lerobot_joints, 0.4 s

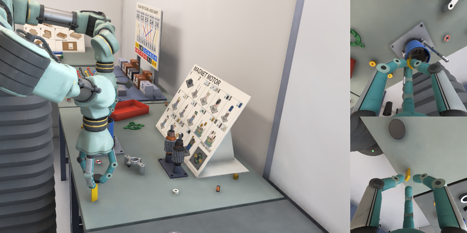R joints 92 82 -125 132 -135 79 -90, 284 -389 868, 0 0 -100, 54 -84 0, 23, tips 0 -20 146, 17 10 146, -17 10 146. L joints 81 9 -96 110 -132 100 -24, 377 -47 920, -1 -5 -100, -8 -100 5, 9, tips 0 13 148, 11 -7 147, -10 -6 147. Torso joints 417. Base. Camera 136 -1222 1378, 37 86 -36, 93 -37 8
{"right_j1.pos": 92.3, "right_j2.pos": 82.4, "right_j3.pos": -124.5, "right_j4.pos": 132.5, "right_j5.pos": -135.2, "right_j6.pos": 78.6, "right_j7.pos": -90.4, "right_grip.pos": 16, "right_thumb_x.pos": 0.0, "right_thumb_y.pos": -19.9, "right_thumb_z.pos": 146.3, "right_index_x.pos": 16.8, "right_index_y.pos": 9.7, "right_index_z.pos": 146.3, "right_middle_x.pos": -17.2, "right_middle_y.pos": 9.8, "right_middle_z.pos": 146.2, "left_j1.pos": 80.9, "left_j2.pos": 9.1, "left_j3.pos": -95.7, "left_j4.pos": 109.7, "left_j5.pos": -132.2, "left_j6.pos": 100.4, "left_j7.pos": -24.4, "left_grip.pos": 6, "left_thumb_x.pos": 0.0, "left_thumb_y.pos": 12.9, "left_thumb_z.pos": 147.9, "left_index_x.pos": 10.8, "left_index_y.pos": -6.6, "left_index_z.pos": 146.8, "left_middle_x.pos": -10.2, "left_middle_y.pos": -5.8, "left_middle_z.pos": 147.3, "t1.pos": 416.7, "forward.pos": 0.0, "left.pos": 0.0, "turn_left.pos": 0.0}

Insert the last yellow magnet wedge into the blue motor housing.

{"right_j1.pos": 89.6, "right_j2.pos": 81.1, "right_j3.pos": -125.2, "right_j4.pos": 131.0, "right_j5.pos": -136.5, "right_j6.pos": 75.2, "right_j7.pos": -87.9, "right_grip.pos": 10, "right_thumb_x.pos": 0.0, "right_thumb_y.pos": -14.1, "right_thumb_z.pos": 146.4, "right_index_x.pos": 12.8, "right_index_y.pos": 7.7, "right_index_z.pos": 146.2, "right_middle_x.pos": -13.2, "right_middle_y.pos": 7.8, "right_middle_z.pos": 146.2, "left_j1.pos": 82.8, "left_j2.pos": 9.3, "left_j3.pos": -94.4, "left_j4.pos": 110.7, "left_j5.pos": -130.7, "left_j6.pos": 101.6, "left_j7.pos": -24.5, "left_grip.pos": 14, "left_thumb_x.pos": 0.0, "left_thumb_y.pos": 18.9, "left_thumb_z.pos": 146.9, "left_index_x.pos": 15.2, "left_index_y.pos": -9.0, "left_index_z.pos": 146.8, "left_middle_x.pos": -16.2, "left_middle_y.pos": -9.8, "left_middle_z.pos": 147.3, "t1.pos": 416.7, "forward.pos": 0.0, "left.pos": 0.0, "turn_left.pos": 0.0}
